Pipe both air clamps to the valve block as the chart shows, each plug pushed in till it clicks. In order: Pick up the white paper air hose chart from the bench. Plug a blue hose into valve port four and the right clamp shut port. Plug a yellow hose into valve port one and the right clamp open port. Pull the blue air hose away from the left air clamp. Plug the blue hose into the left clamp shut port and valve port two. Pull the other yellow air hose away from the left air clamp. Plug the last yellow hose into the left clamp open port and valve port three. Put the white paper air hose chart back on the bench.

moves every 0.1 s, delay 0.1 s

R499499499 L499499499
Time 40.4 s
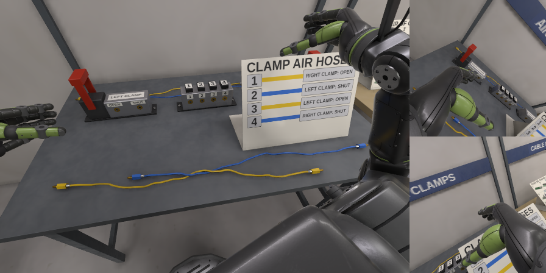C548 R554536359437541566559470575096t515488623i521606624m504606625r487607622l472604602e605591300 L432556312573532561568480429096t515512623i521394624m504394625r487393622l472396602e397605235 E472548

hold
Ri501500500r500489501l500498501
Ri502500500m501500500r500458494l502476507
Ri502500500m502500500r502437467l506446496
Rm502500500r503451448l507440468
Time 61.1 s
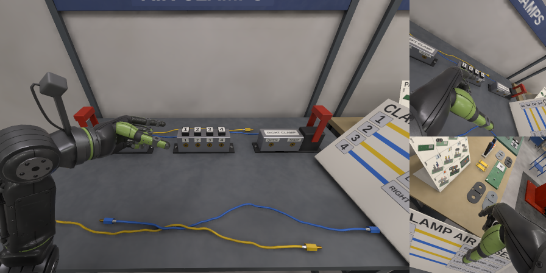C537 R664554339479597509598521505068t515491624i517604624m506544581r490540566l479539559e619517264 L478560333593532519526480406072t515512623i515394624m506456574r490460566l478461560e411608281 E500537

Ri499501500m500500496
hold
hold
hold
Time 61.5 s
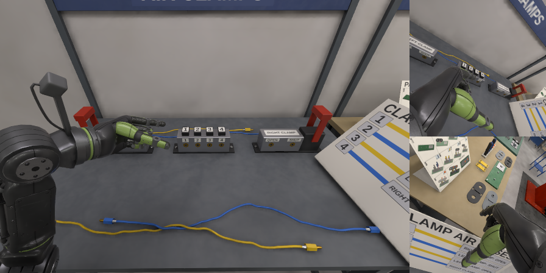C537 R664554339479597510598521505072t515488623i515606624m506543575r490540566l479539559e619517264 L478560333593532519526480406072t515512623i515394624m506456574r490460566l478461560e411609281 E500537

B498496500
B492486501
B485472501
B480463501
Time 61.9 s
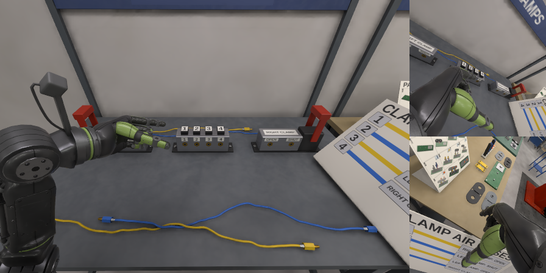C537 R665554339480597509598520505072t515488623i515606624m506544575r490540566l479539559e620516263 L478560333593531519526480406072t515512623i515394624m506456574r490460566l478461560e412608281 E500537

B479462501
B482469501
B490482501
hold
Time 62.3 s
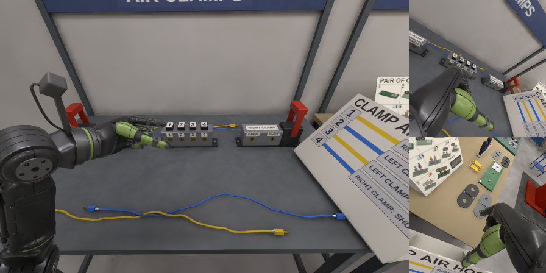C537 R664555339478597510598521505072t515488623i515606624m506544575r490540566l479539559e615517266 L477559333593532519526481405072t515512623i515394624m506456574r490460566l478461560e407609283 E500537

hold
hold
hold
hold
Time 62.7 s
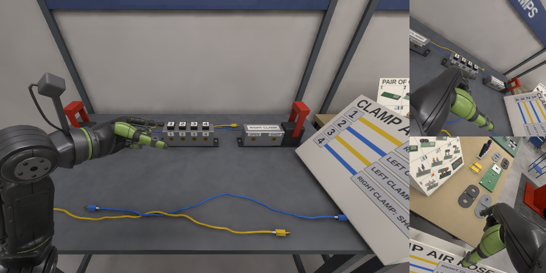C537 R664553339480597509598520505072t515488623i515606624m506544575r490540566l479539559e620516263 L478560333593531519526480406072t515512623i515394624m506456574r490460566l478461560e412609280 E500537

hold
hold
hold
hold
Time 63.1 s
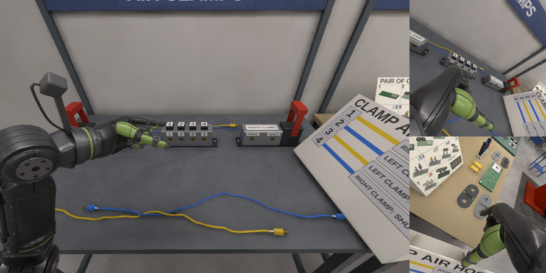C537 R664555339479597510598521505072t515488623i515606624m506544575r490540566l479539559e618517264 L478560333593532519526480406072t515512623i515394624m506456574r490460566l478461560e411608282 E500537

R497498499500499499500t500501500i500499500 L498500499500500501500t500499500i500501500
R491497496498494496500t500512502i500489502 L493503498500501507500t500488502i500511502
R482495494495489493500t500515501i500488501 L486506498500503513500t500486501i500513501
R477493494494486491500t500514501i500485501 L482508498499503516500t500486501i500515501
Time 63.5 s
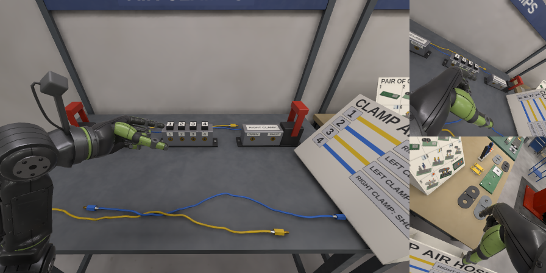C537 R662554338482598506598517510061t515495624i515598625m506544575r490540566l479539559e619516262 L476561333591538518527482405061t515505624i515402625m506456574r490460566l478461560e409607281 E500537

R475493495494485491500t500511500i500488500 L481508498499503516500t500489500i500512500
R476494494494485491500t500512500i500488500 L482509498499503516500t500488500i500512500
R477495494494485491500t500513500i500488500 L484509499499503516500t500487500i500511500
R477495494494485491500t500511500i500488500 L484508499500503517500t500489500i500512500
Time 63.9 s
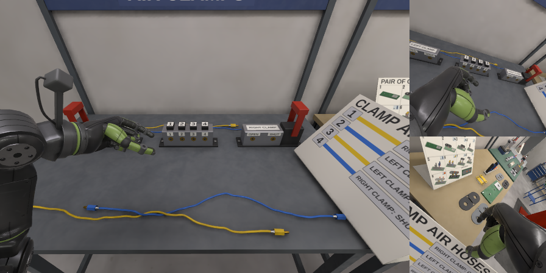C537 R653552336496600495595505531037t515511625i515582625m506544575r490540566l479539559e620513255 L468566333580559514526487404036t515489625i515419625m506456574r490460566l478461560e402601282 E500537

R476495494494486491500t500509500i500495500 L484508498500504517500t500491500i500505500e481480498
R476495494494486491500t500502500i500495500 L483509498499503516500t500499500i500505500e477477494
R476495494494485491500t500502500 L483509498499503516500t500498500e481478495
R476496494494485491500t500502499i500496499m500500499 L484509498499503516500t500497499i500505499r500500499e483479495
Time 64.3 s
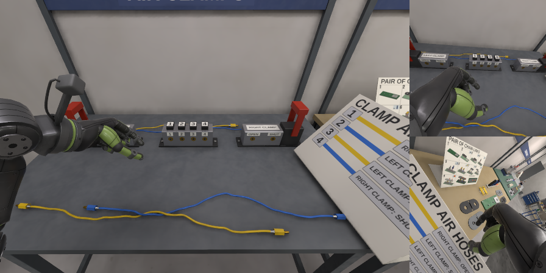C537 R644550333512598487586496551023t515520625i515573626m506543575r490540566l479539559e620510250 L461571332563577509524492403023t515481625i515427626m506456574r490460566l478461560e394592280 E500537

R476498494494485491500t501509498i501491498m500500498r500500498l500500499 L484510498499503517500t501484497i501515497m500500498r500500497l501500498e482478494
R476499494494486491500t500503499i500497499m500500499r499500500l500501500 L484509498500503516500t500495499i500504499m499500500r500500499l501500499e487481495
R476499493494486491500t500507499i500493499m500500498r500500499l500500499 L484509498500503516500t499502501i499495501m500500501r500500501e488482495
R477499493494486491500t500497501i499505501m500500501r500500501l500500501 L484510498499503516500l500500501e490481496
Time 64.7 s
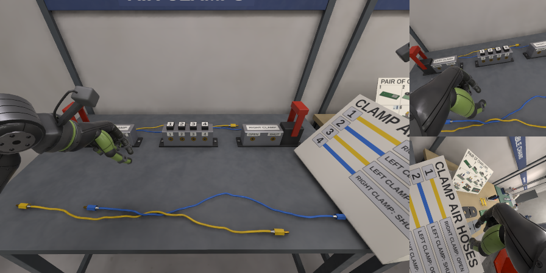C537 R634550331529594483572490569014t515526623i516566624m506543573r490540565l479539559e619508247 L454576332543590506520497402010t516471623i516436624m506456573r490460565l479461559e387584278 E500537

R477501493494485491500t500496501 L484510498499503517500t500504501e492485497
R476502493494485491500 L485510498499503517500e495489499
R476503493494485491500 L485510498500504516500e495488497
R477503493494486491500 L485510498500503516500e493487496
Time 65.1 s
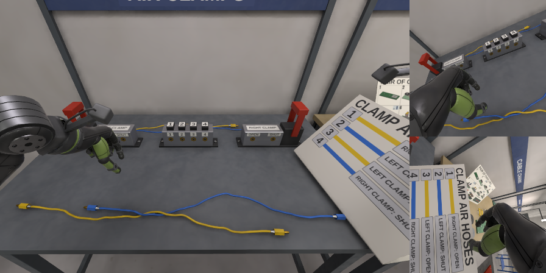C537 R625551328546587483553489584019t515523624i515571625m506543574r490540566l479539560e618506244 L446581331520598503516500401019t515477625i515429625m506456575r490460566l479461560e384577277 E500537

R477504493494486491500 L485510498499503516500e495489498
R477506493494485491500 L485511498499503516500
R477507493494485491500 L485511498499503517500
R477509493494486491500 L485511498500503517500
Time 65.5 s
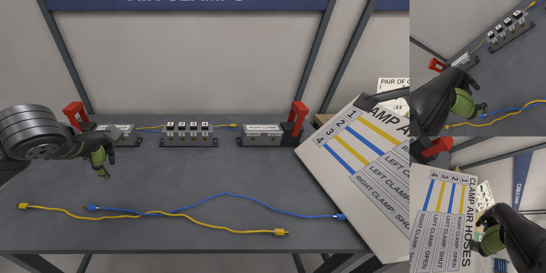C537 R616553326561578487532491594020t515523624i515571625m506543574r490540566l479539560e617504243 L439586331496600502511502401019t515477625i515429625m506456575r490460566l479461560e382573276 E500537

R478513493494486491500 L486511498500503516500
R477520492494486492500 L485511498499503516500
R478526493494486492500 L485511498499503517500
R484535496496489493500 L485512498499504517500
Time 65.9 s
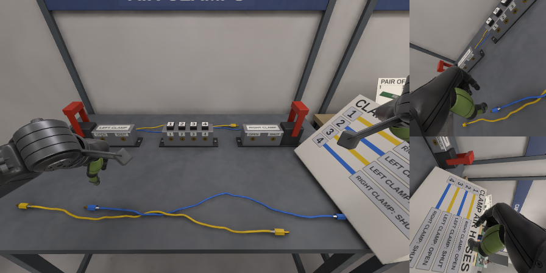C537 R607560323573569495510496599020t515523624i515571625m506543574r490540566l479539560e615503244 L432591330472596502505503400019t515477625i515429625m506456575r490460566l479461560e381573276 E500537

R490541499497493496500 L485512498499503516500
R495544503498496498500 L485512498500503516500
R499544506 L485513498500503517500
R501544506 L485513498499503517500
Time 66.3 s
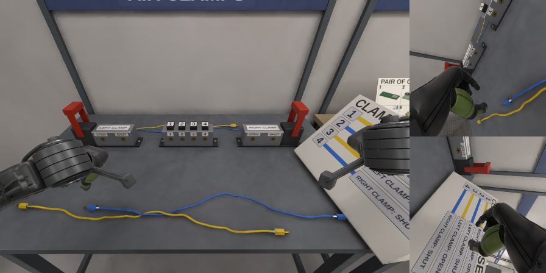C537 R603577324577564500500500600020t515523624i515571625m506543574r490540566l479539560e614504253 L424596330449586503499503400019t515477625i515429625m506456575r490460566l479461560e381573274 E500537

R501544503 L485513498499503516500
R501544499 L485513497499503516500
R500543496 L485515497500503516500
R499543493 L489521498500503512500
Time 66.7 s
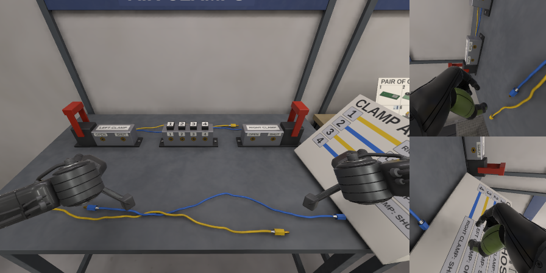C537 R603596324577564499501500600020t515523624i515571625m506543574r490540566l479539560e614512267 L417602329430571504494501400019t515477625i515429625m506456575r490460566l479461560e380574272 E500537

R499540491 L494525498500502507500
R499524493 L497517499
hold
R500499498
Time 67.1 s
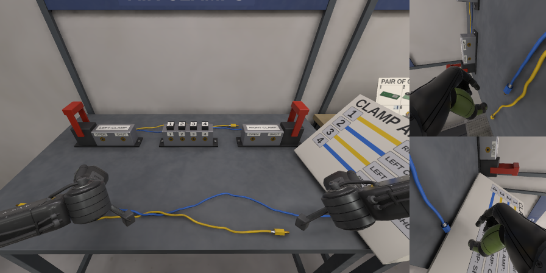C537 R603610322577564499501500600020t515523624i515571625m506543574r490540566l479539560e613521277 L414610329424564506492500400019t515477625i515429625m506456575r490460566l479461560e380577270 E500537

hold
R500500499
hold
hold
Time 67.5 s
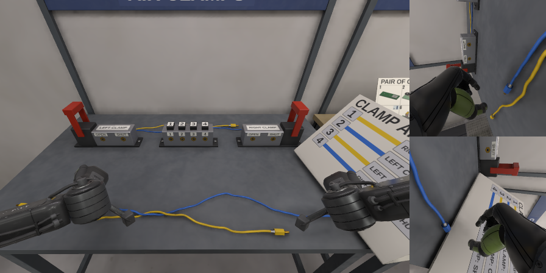C537 R603610322577564500501500600020t515523624i515571625m506543574r490540566l479539560e614521278 L414610329424565506492500400019t515477625i515429625m506456575r490460566l479461560e379577270 E500537

L501498499
hold
hold
hold
R499512497498501500500 L501513498498500500500
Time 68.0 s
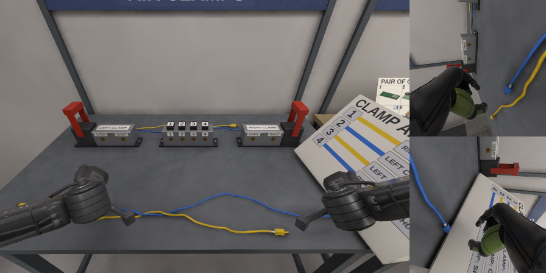C537 R603610322577564500501500600020t515523624i515571625m506543574r490540566l479539560e614521278 L414610329424565506492500400019t515477625i515429625m506456575r490460566l479461560e380577270 E500537

R498525495496502500500 L502527498496500501500
R498531496496502500500 L503532498495500501500e504510502
R498529497497502500500 L503530498496500500500e504508502
R499523497498501501500 L502524499
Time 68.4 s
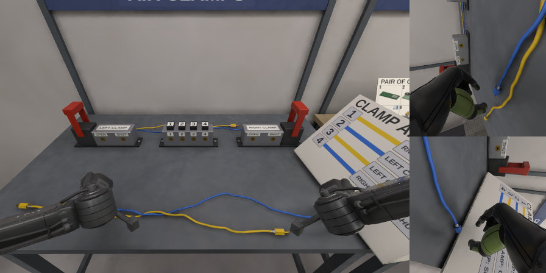C537 R603619321577564495503505600020t515523624i515571625m506543574r490540566l479539560e611527284 L415619328423564503492495400019t515477625i515429625m506456575r490460566l479461560e381581271 E500537

R499519497 L501520499
R500513498500500500500 L500514498
R500509499 L500509499
L500505499
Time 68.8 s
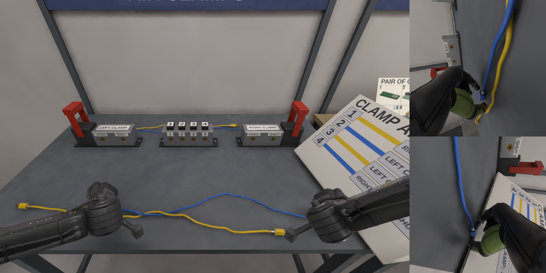C537 R602627320576564493504507600020t515523624i515571625m506543574r490540566l479539560e610533289 L416628328423564502492494401019t515477625i515429625m506456575r490460566l479461560e382584270 E500537

hold
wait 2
Lt503500500
R500500500
R501500500 Li501500500
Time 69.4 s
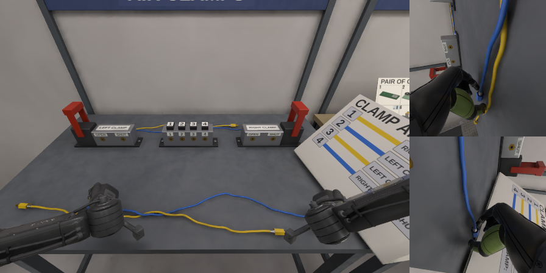C537 R602629320576564493504507600020t515523624i515571625m506543574r490540566l479539560e609534290 L416629328423564502492494401020t513477624i515429625m506456575r490460566l479461560e382584270 E500537

Lt504500500
hold
Lt504500500
hold
Lt504499500
R500501499 Lt505499500
R500502499t500505500i500496500 Lt502495500i500505500
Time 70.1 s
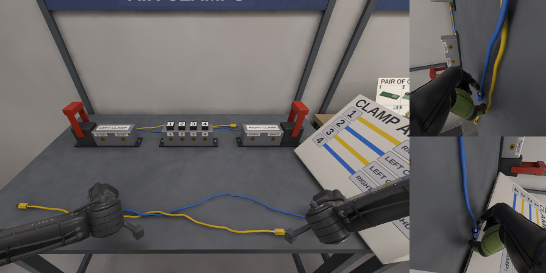C537 R602629320576564493504507600020t515523624i515571625m506543574r490540566l479539560e609534290 L416629328423564502492494400020t514478624i515429625m506456575r490460566l479461560e382584270 E500537

Re497499503
Rt500505500 Lt501495500i500505500
Rt500504500i501495500 Lt501495500i500505500
Rt500504500i501495500 Lt502495500i500505500
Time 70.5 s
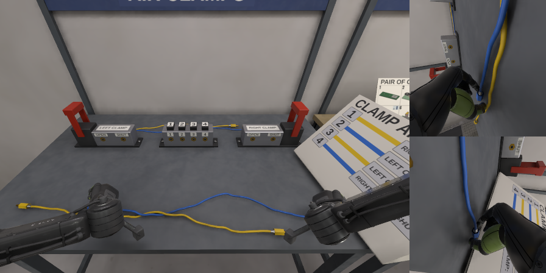C537 R602630320577564493504506600014t515527624i515569625m506543574r490540566l479539560e609534290 L416630328424564502492494401016t513476624i515433626m506456575r490460566l479461560e382584270 E500537

Rt500504500i501495500 Lt502495500i501506500
Rt500504500i501494500 Lt502494500i501507500
Rt500504500i501493500 Lt502494500i501507500
R500501498t500504500i501493500 Lt502494500i501508500
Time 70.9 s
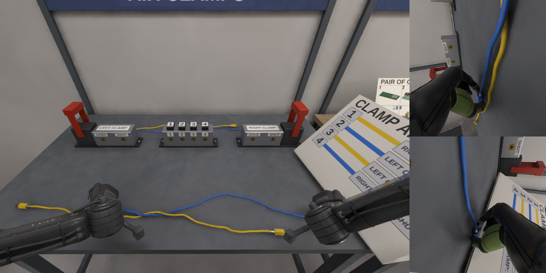C537 R602630320577564493504506600008t515532624i515567626m506543574r490540566l479539560e609534290 L416629328424564502492494400010t513472625i515437626m506456575r490460566l479461560e382584270 E500537

Rt499499500i501491499 Lt502493499i501509499
Rt499500500i501494499 L499501499t503493498i502509497
Rt500510497i502487496m500500499r500500499l500500499 Lt503482495i503519493m500500497r500500498l500500498
Rt502521493i504479492m500500497r500500497l501500497 Lt505473490i505527488r500500497
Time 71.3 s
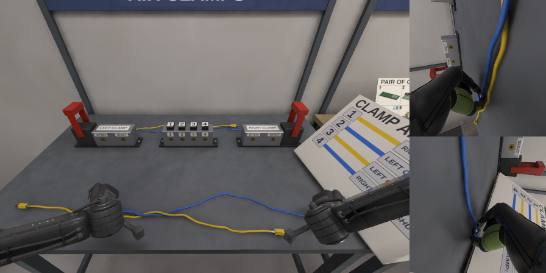C537 R602629320577564493504506600006t515532625i515563627m506543574r490540566l479539560e608534290 L416629328424564502492494400005t513469625i516441627m506456575r490460566l479461560e382584270 E500537

Rt503527489i505473488 Lt505470489i506529487m500500497l501500497
R497500498i505474489m500500497r500500497l501501497 L500497498m500500497r500500497
R492499498m500500497r500500497l501500497 L500490498m500500497r500500497l501499498
R487498499m500500497l500500498 L501480500500501500500t505474491i505525489m500500497r500500497l500500498
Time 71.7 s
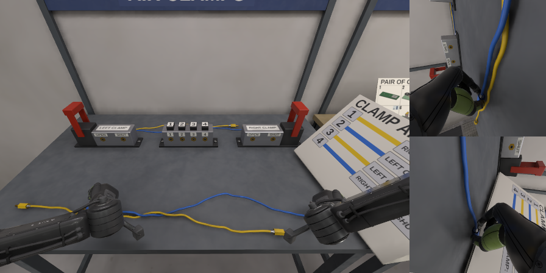C537 R602629320577564493504506600002t515535624i515561626m506544571r490540563l479539557e608534291 L416629328424564502492494401003t512468625i516443626m507456571r490460563l479461557e382584270 E500537

R484497499m500500497r500500497l500500498 L503474502500502500500t504482494i503518493m500500497r500500497l500500498
R484494499t502518493i503481493m500500497l500500498 L511476507500506500500t504485496i503515495m500500497r500500497l500500498
R484488499t501511496i502488496m500500497r500501497l500501498e501501500 L521484514500510500500m500500497l500499498
R487480502500499501500m500500497l500501498e506496493 L528490519501514500500t503484496m500500497r500499498l500499498
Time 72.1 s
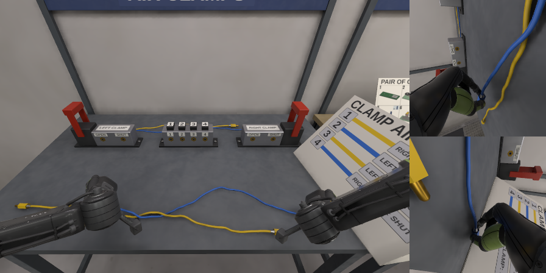C537 R596628320577564493504507600002t516535624i515561626m507544567r490540559l479540554e605534293 L418621330424564505488493401004t513469625i516443626m507456567r491460559l479460554e382581272 E500537

R493472506500496500500m500500497r500501498e508484487 L531493520501515499500t502484495l500499498
R496472513500491500500t499512496m500501498r500501499l500501499e506480485 L531493520501515499500m500499498
R495482520500485500500e506485487 L530494520500515499500r499499499l500499499
R494490525501482500500e506490490 L529493520501515500500t503482494i502518493
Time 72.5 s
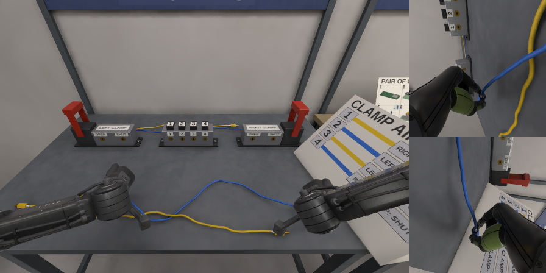C537 R592618323577564498497507600003t517534624i515561626m507544563r490541557l478541552e608529289 L430617339427565522467494406004t514469625i517443627m507456564r491459557l479459552e386582278 E500537

R494493527501481501500t499514496i502487496r499501499l500501499e506493490 L529494520501515499500t503479493i502520491r499499499
R494493527501481501500t500516495i503484495 L529494521501516499500t503477492i502523490r500498499
R494493527501481501500t500519493i503482493r500501499 L528494520501515499500t504474491i503524489
R494493527501481500500t501521492i504479492 L529494520501515499500t505471489i505526488
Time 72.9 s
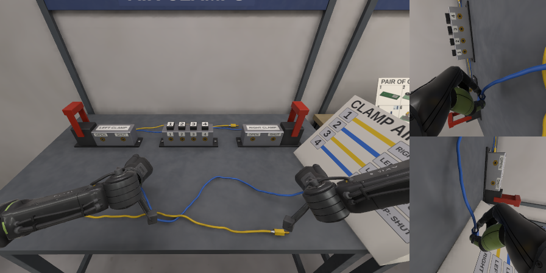C537 R589615336574565519470506595003t517535624i515561626m507545563r490542556l478542551e610525284 L443615349434565538447495415004t513469625i517444626m507455563r490458556l478458551e391582283 E500537

R494492527501481500500t501523491i504477491r500501500 L529493520501515499500t505471489i503528487e508494512
R495493526501481501500t501525489i504475489 L529493520501515499500t506471489
R495493526501481501500 L528494520500515499500i505527487
R495493527501481501500 L528494521500516499500
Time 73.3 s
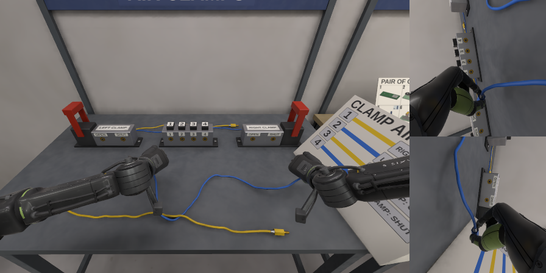C537 R586613349565565539445505583002t517535624i517561626m507545563r490543556l478542551e613524280 L456613358445565552430496429004t513469625i516445626m507455563r490457556l478458551e395580289 E500537

R495493527501481501500t501524490i502474489 L528493521501515499500
R494493527501481501500 L527493521501515499500
R494493527500481501500 L528493520501515499500
R494493527500481501500 L527494520501515499500
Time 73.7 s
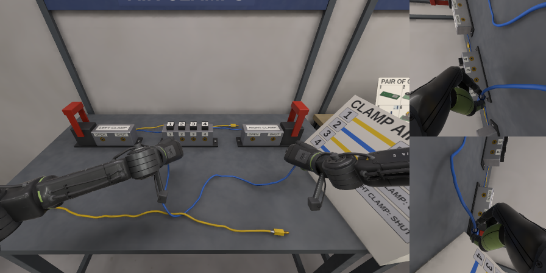C537 R583610362550565557424503565002t516536624i519561626m507545563r490543556l478542551e615525278 L469610368458566563415497447004t513469625i517445626m507455563r490457556l478458551e400579294 E500537

R494492528501481501500 L528494521501515499500
R495493527501481501500t503524490 L527494521501515499500
R495494527501481501500 L527494521501515499500
R496494524501483501500 L524494519501514499500
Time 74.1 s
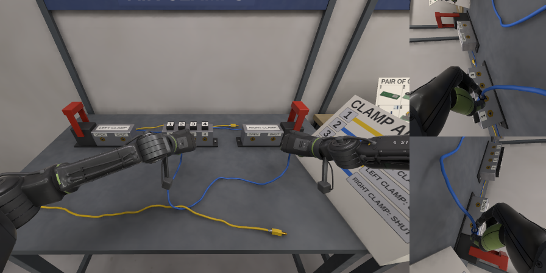C537 R580608375532565569409502541002t516536624i519561626m507545563r490543556l478542551e617530279 L482608378474565571406498467004t513469625i517445626m507455563r490457556l478458551e406576299 E500537

R497496518500486500500 L519495515501511499500
R497496514500489500500e493508512 L515495511500509499500
R495495514500489501500t503521492i501477491m500500499e486499516 L514496510500509499500t506471489i504524488e512488509
R494494519501487501500t502513496i499486495m500501499r500500499e476494524 L517495514501510499500t505479493i502517493
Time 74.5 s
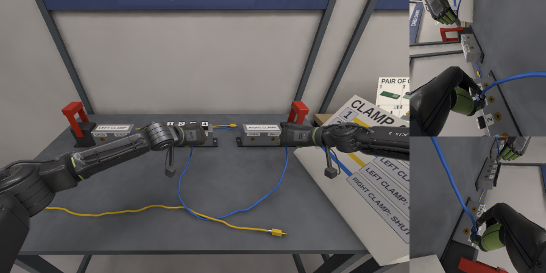C537 R578607384516565574402501520002t517536624i519561626m507545563r490543556l478542551e616537282 L492607385487565575401499484004t513469625i517445626m507455563r490457556l478458551e412572303 E500537

R494494524501484501500t502511496i497487495e462491534 L522495518501512500500t504484495i501512495
R495492520502488500500e464491530 L518495514500510500500t503483495i502513495
R496493509i499488496 Lt502480494i503516494
R499497499500499500500 L500498498t502479493i503518493
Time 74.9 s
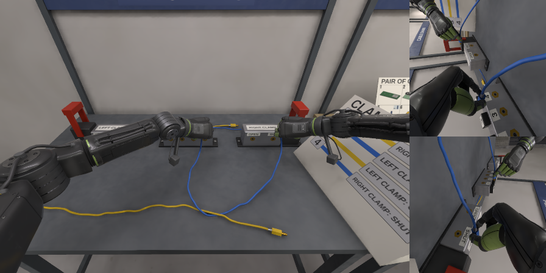C537 R576605393500564576400500501003t518535624i516560626m507546562r490543555l478542550e604534293 L501605392499565576400499499005t515469625i516444626m507455563r490457556l478458551e420566307 E500537

R500497497i501490497 L499497497501500499500t501484495i502514495
hold
L499500499
hold
